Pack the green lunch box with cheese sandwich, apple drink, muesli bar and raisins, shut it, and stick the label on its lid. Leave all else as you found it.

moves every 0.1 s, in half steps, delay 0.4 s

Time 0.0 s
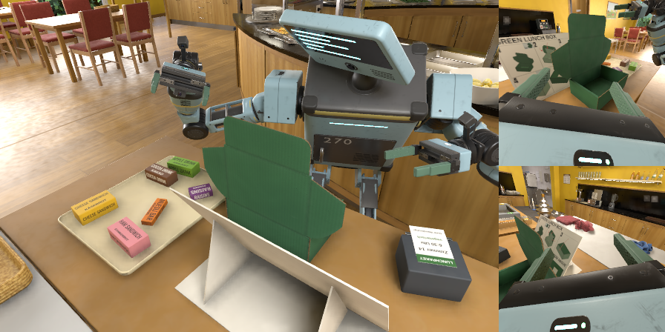C533 R453566439508508401406467489110e443628533 L579600412401508485487522597110e694640433

hold
R500494500 L500494500
R500482503e500486500 L500482503e489498501
R500468503e502472501 L500468503e484490505
R500456503e500458503 L500456500e485476503
R500448500e498448503 L500448500e484468498
R500448500e498448503 L500450500e488466499
R500452500499500502500e499452504 L500454500e490464500
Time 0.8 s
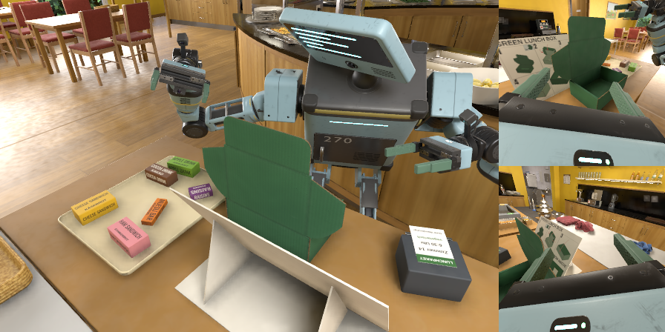C533 R454562439508508401406467490110e443624533 L579596412401507484486522597110e692639433

R500458500e500458503 L500458500497500500500e493466502
R500462500e500460503 L500460500e495466504
R500464500e500462503 L500462500500500500500e495468504
R500462500e500460503 L500462500e493468502
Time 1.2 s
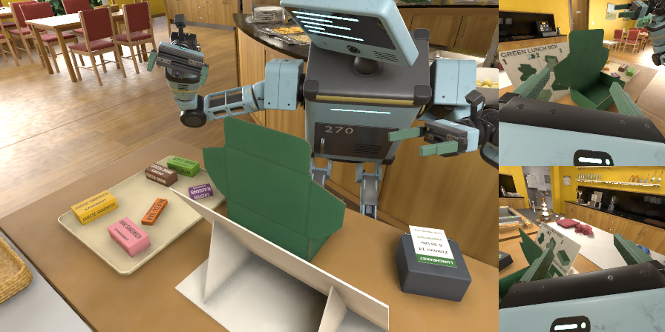C533 R454551439508507401406466490110e443613533 L579585412402508484486522597110e689632433

R500460500e500460503 L500462500e493466502
R498464499e502462501 L498464499e495466504
R500470497501500498500e503468500 L500470497e496470509
R500482497e506480499 L500484497e497480513
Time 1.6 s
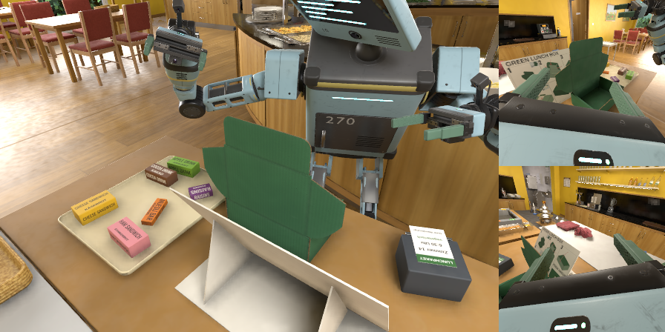C533 R454543439508507401407466490110e443604534 L579576412401507484486523596110e688624434

R500496497 L500494500503500500500e498494509
L500502500
L500500500500500500500
hold
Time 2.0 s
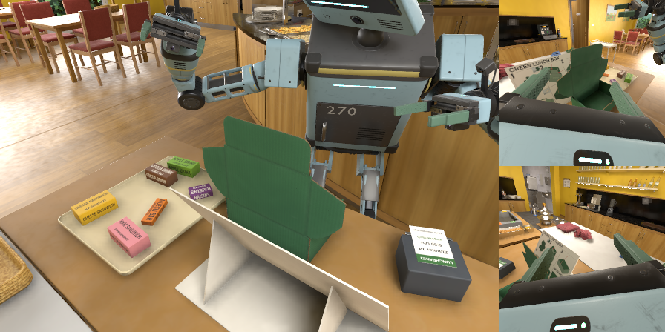C533 R454536439508507401406467490110e443597534 L579570412401507484486523596110e687618436

hold
B499499499
B494494496
B485487490
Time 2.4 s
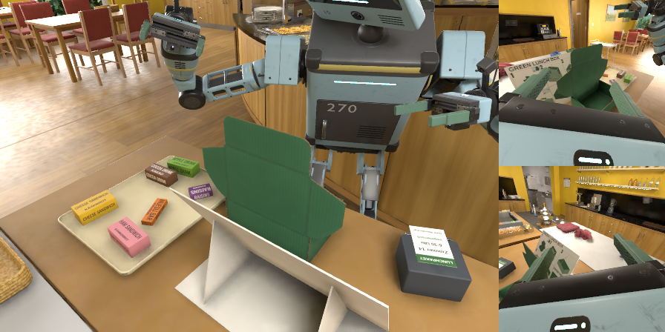C533 R453537439508508401406467489110e443598534 L579570412402508484486522597110e687619436

B477479484
B470473480
B467470478
B465469477
B466470477
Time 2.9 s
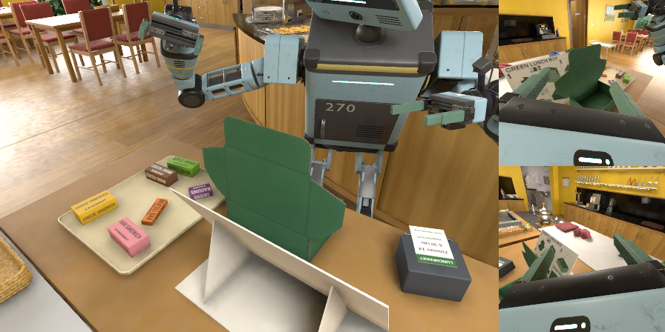C533 R450537445506508401406467491110e440598545 L575571416401507487488522597110e681618440

B469473479
B474477482
B482484488
B491491494
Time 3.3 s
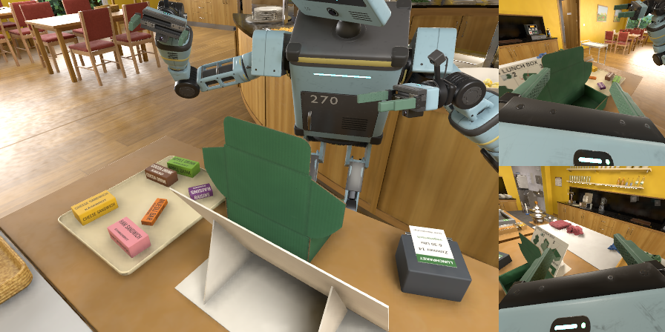C533 R435537473500508400406467498110e433598572 L558570435401508493495522597110e666618451

hold
hold
hold
hold
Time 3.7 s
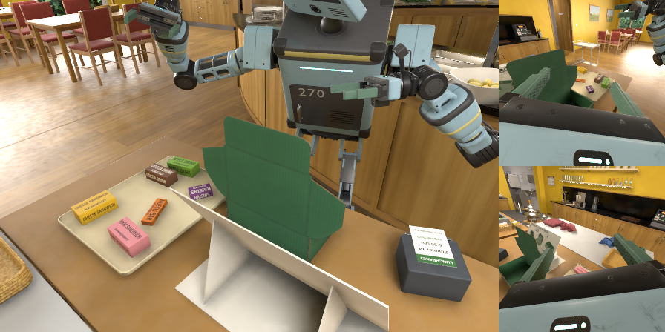C533 R427537493495507400406467502110e430598589 L548570450400508498499523597110e658618459

hold
hold
hold
R490518490505504496500 L507502495502498497500
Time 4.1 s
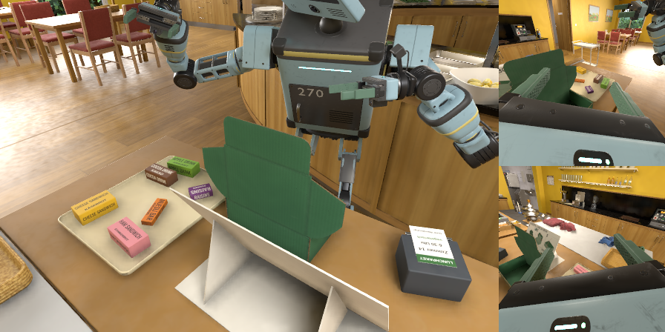C533 R427537492495508400406467502110e430598588 L548570449400508498500522597110e658618458

R480540479508510493497 L513504489504496493500
R468562468511516488500 L521506484505494491500
R461576459513520485500 L525508480506494490495
R457584455517522482500 L531510474508492486500
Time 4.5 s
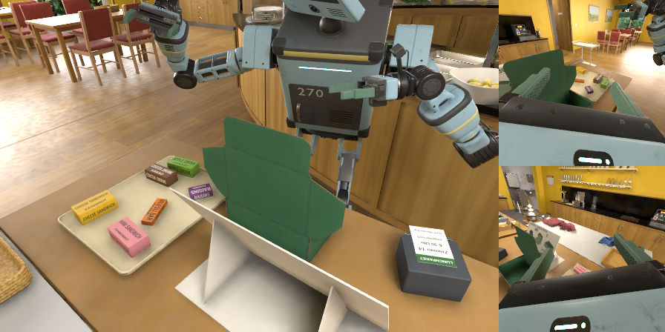C533 R427537492495508400406467502110e430598589 L548570449400508498499522598110e659618458

R457586455519522483495 L535510471509490484500
R458586457519522483500 L536510472507490483500
R459584458516522484500 L536510472507490483496
R465568464512520486500 L529508477508492486500
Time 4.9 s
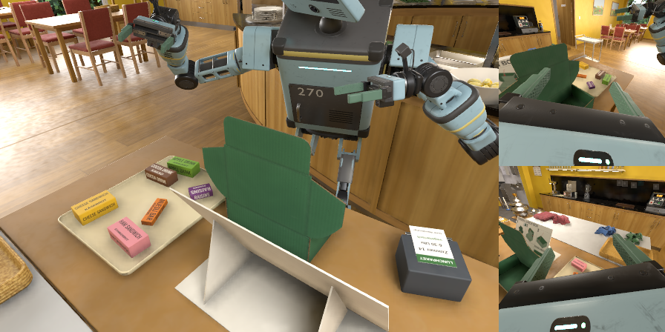C533 R419551485484518403404476512107e430598590 L553572445401515494497518598105e664614459

R475552472510514490500 L522508482506494490500
R478544478509512492500 L521506484505494491500
R477546480510512490496e492460493 L521506484505494491500
R473550478510514490500e494504471 L521506484506494490500
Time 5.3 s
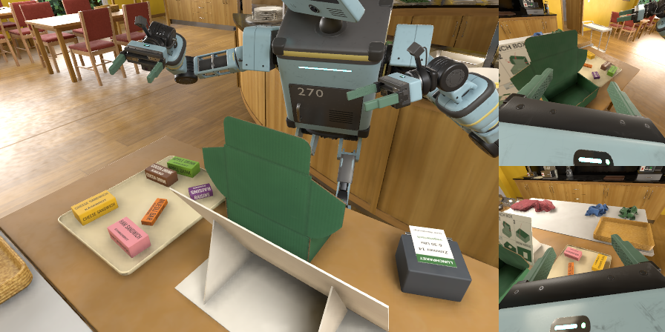C533 R410570476472533410404485525102e428591590 L560574439405528488491513599101e670609460

R473554475510514490500 L522508482504494489497
R473560471511514488500 L523508481504494489500
R466570467515518486500 L529510477508492486500
R463580460516522484495 L535510474509490484496
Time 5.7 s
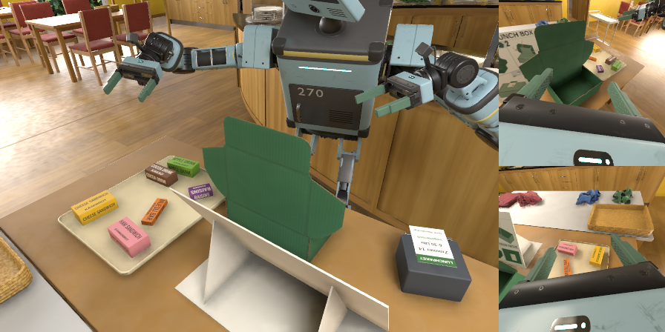C533 R405580471466542416406490533098e427586588 L565576436407535485488509599101e672605460

R462586458516522484500 L539510472509490484500
R459588458519522483500 L539512472510490483500
R459588458519524483500 L536510472510490483500
R461588459517524482496 L535510474507490483497
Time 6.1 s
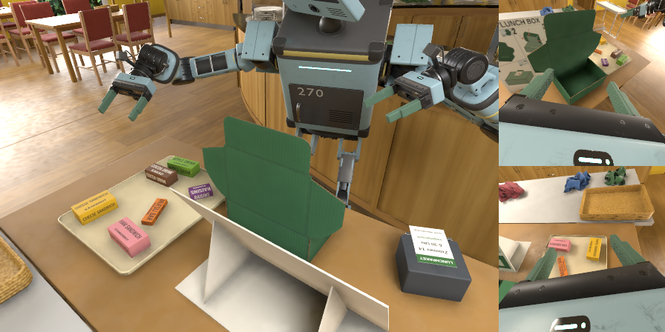C533 R398594464460554425410495544093e427597573 L571577431412544482483506598094e676601461

R462586462516522484500 L532510477506492485500
R464578466515520486500 L527508481507494488500
R472562472511516488500 L520506486505494491500
R481544480509512492500 L515504490503496495500
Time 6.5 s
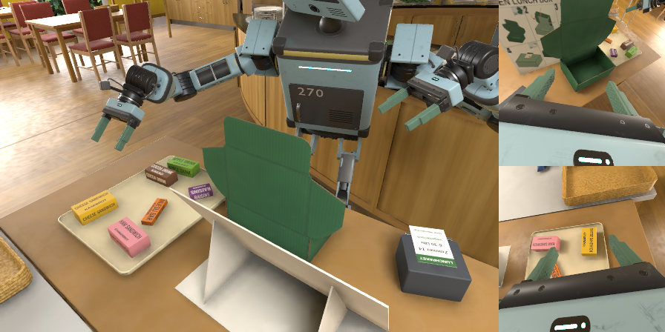C533 R390613455457568441418499558089e431604555 L579580425420556479476502597091e678596461

R489522491505508496500
hold
hold
hold
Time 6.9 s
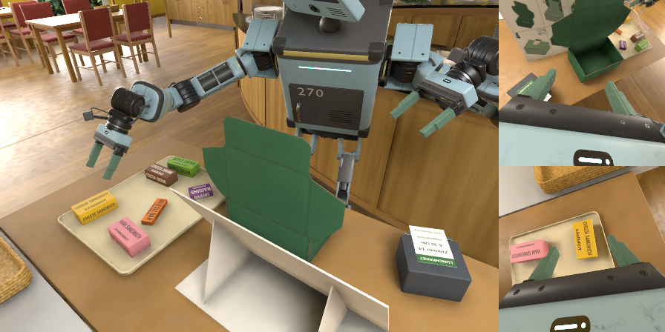C533 R383628448457578454427500568089e435605541 L584582421426563478471500596091e679594461

R491520492499500502497
R484540484495500504500
R479554476494500506497
R478558474494500506500
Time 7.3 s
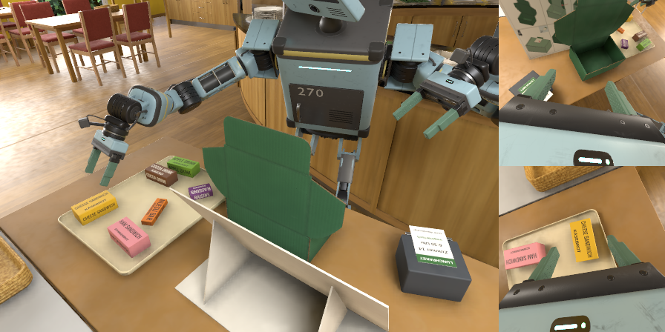C533 R382629447457579456428500570089e435605540 L585582421426564478471500596091e679594461

R478556474495500504497
R479550476496500502500
R481542480499500502497
R486532485
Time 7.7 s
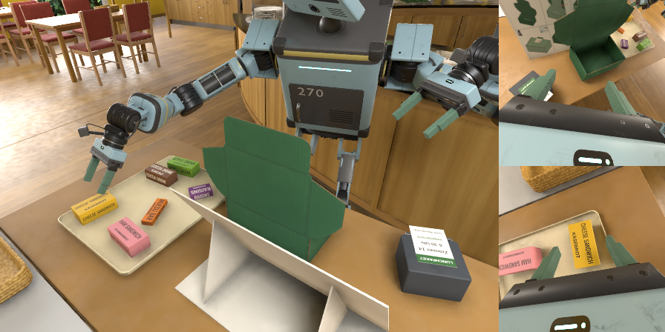C533 R379638443455576454429500570083e438608537 L585582421426564478471500596091e679594461

R492520491500500500497
R496508495
R497502498499500502497
hold
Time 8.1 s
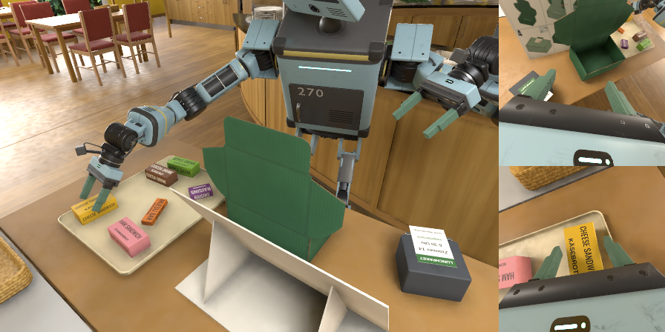C533 R374648439453575452428500570077e441607530 L585582421426564478471500596091e679594461

R502502501500500500497
hold
R500500500500500500497
hold
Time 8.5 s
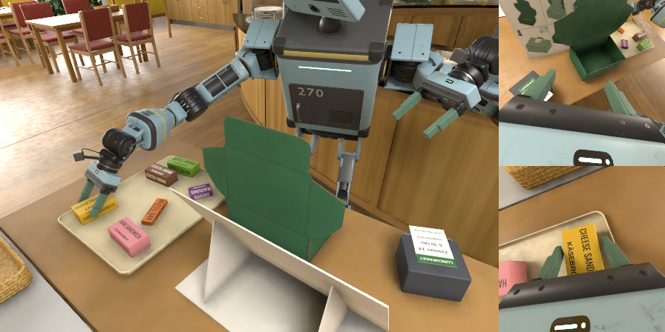C533 R373650438453574452428500570071e442607528 L585582421426564478471500596091e679594461

R500500500500500500497
hold
R500500500500500500497
hold
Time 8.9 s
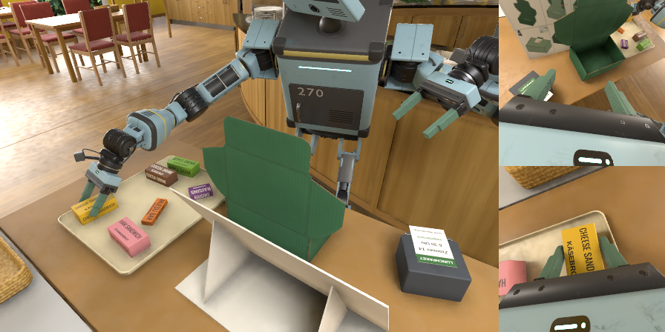C533 R374650438453574452428500570065e442607528 L585582421426564478471500596091e679594461

R500500500500500500497
hold
R500500500500500500497
hold
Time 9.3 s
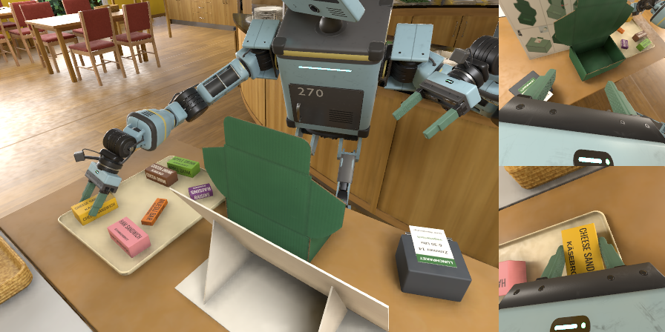C533 R374650438453574452428500570059e442607528 L585582421426564478471500596091e679594461

R500500500500500500497
hold
R500500500500500500497
hold
R500484500
R500462500
R502432501
R505410503
